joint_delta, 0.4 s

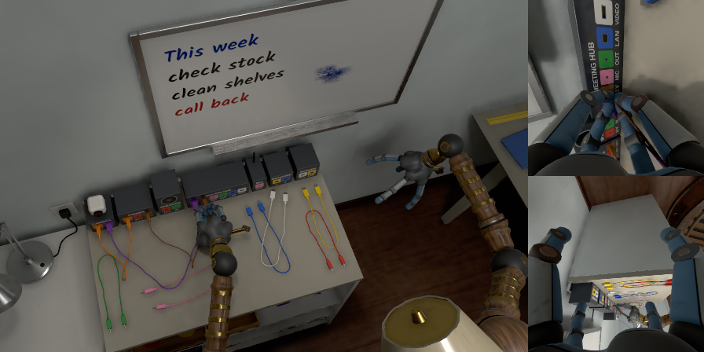R joints 60 57 -68 77 81 -91 -115, 743 -405 94, 9 49 -86, -59 73 36, 195, tips 0 -110 179, 109 0 179, 0 109 179, -109 0 179. L joints 64 24 -80 101 -2 -46 74, 842 260 44, 89 0 -45, -32 -70 -63, 4, tips 0 9 181, 14 -1 180, 0 -15 180, -11 0 184. Torso joints 298. Base. Camera 67 357 1755, 44 -17 -88, -29 -96 4

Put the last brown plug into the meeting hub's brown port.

R498501500496500501499500t500500500m500500500r500500500 L481508513485499506508496t500489493i482501491m499517492r521500489 B500500500
